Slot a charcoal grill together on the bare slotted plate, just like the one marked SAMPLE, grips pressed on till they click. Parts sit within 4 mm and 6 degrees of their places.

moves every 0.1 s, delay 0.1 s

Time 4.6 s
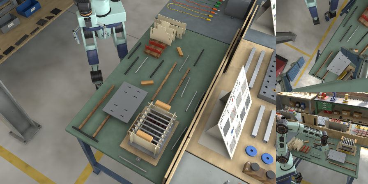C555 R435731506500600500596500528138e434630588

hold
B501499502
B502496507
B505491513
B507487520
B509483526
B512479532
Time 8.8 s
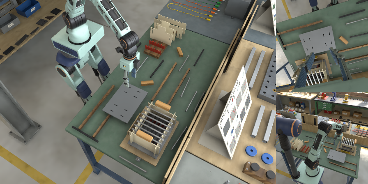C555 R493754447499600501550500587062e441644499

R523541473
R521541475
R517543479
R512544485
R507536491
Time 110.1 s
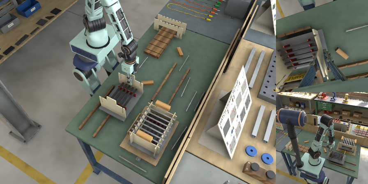C555 R490782471500600498550501587010e456635498

Re504500504
Re509499508
Re511499510
Re511499510
Re510500510
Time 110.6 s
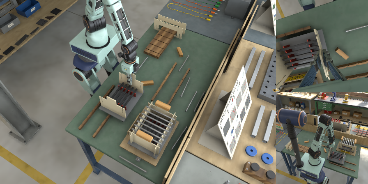C555 R490782471500600499550501587010e460635501

Re510500510
Re511500510
Re511500510
Re511501510
R500497500e508500511
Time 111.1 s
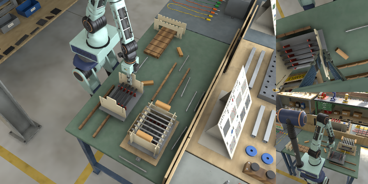C555 R490782471500600499550501587010e465635507

R500489500e498496513
R500479500
R500464500
R500451501
R500446502
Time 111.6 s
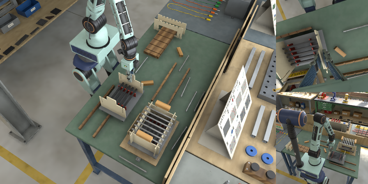C555 R490770471500600498550501587010e454630517

R502447503
R509454511
R518465521500500501518
R527484532
R533500541
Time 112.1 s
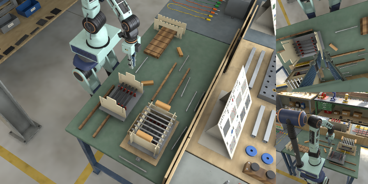C555 R495746478500600498550502587012e439628526

R534508545501500500500
R532508545
R530508547
R529508548
R528508549
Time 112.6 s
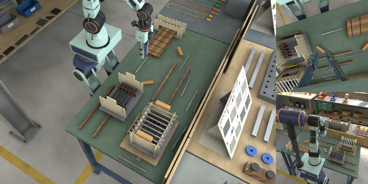C555 R512750502500600498550502587028e446628527

R527508548
R527508550
R526508550
R525508551
R524508550
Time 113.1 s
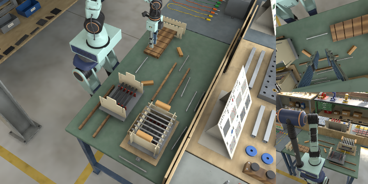C555 R526754529499600498550502587028e459630529

R524508551
R523509551502500499500
R522508551
R522508551
R521508552
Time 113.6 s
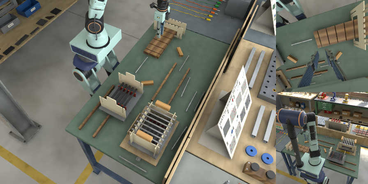C555 R539758557500600499550501586028e474636537

R521508551
R520508552
R520508552
R520508552
R520509552
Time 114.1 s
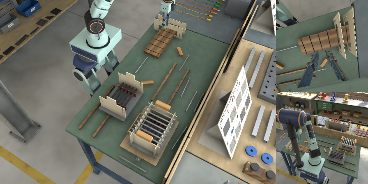C555 R550763585500600499550501586028e488646549

R518512549
R516514543
R510518527
R504518511
R501511502
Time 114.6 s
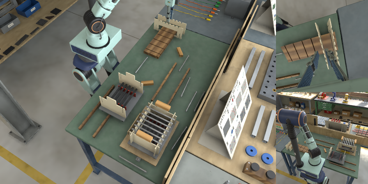C555 R557771606499600499550501586028e497657560

hold
hold
hold
hold
R500508499501499500500
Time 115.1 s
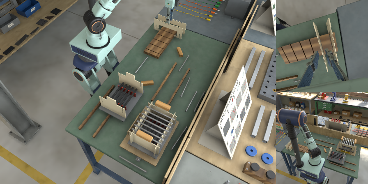C555 R557772606500600500550500586028e497657560

R500517499
R499527499
R500531500
R500526500
R500516500
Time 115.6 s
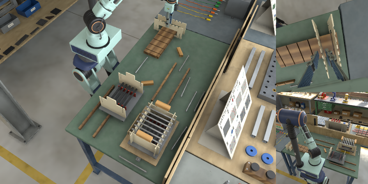C555 R557784606500600500549500587028e501663562

R499507500
hold
hold
R501500500500500500472
hold
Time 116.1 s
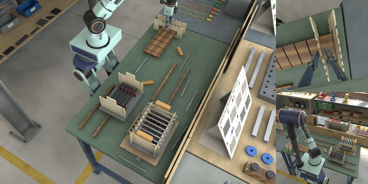C555 R557787606500600501549499587028e502664563

R500500500
hold
hold
hold
R500498500
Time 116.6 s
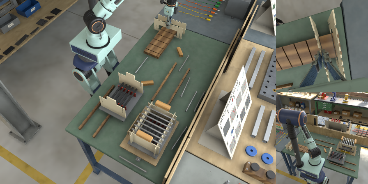C555 R557787606500600501550500587004e502664563

R500490500
R500479499
R499463496500501500500
R497451490500503500500
R494450478500506500500
